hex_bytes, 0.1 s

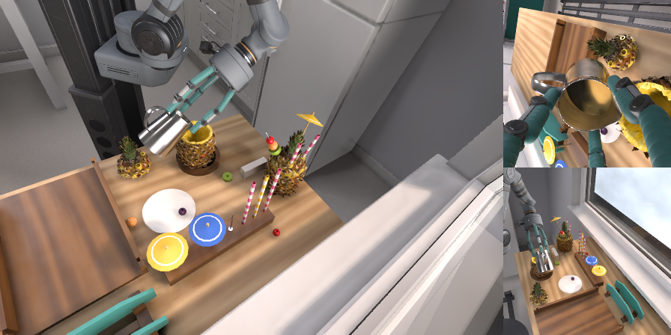R -107 442 510, -65 60 -47, -27 40 88, 70. Base. Camera 638, 12 77 63, 99 -15 0

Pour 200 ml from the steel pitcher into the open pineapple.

7ED8027F883085B7FE9C0800800800
